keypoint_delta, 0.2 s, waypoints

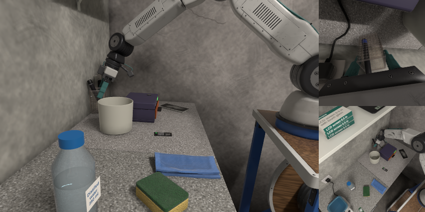R -247 198 827, -40 91 -13, 31 0 -95, 64. Camera 1079, 1 28 96, 100 -4 0

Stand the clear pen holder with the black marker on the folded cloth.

R505461495501499495498499503
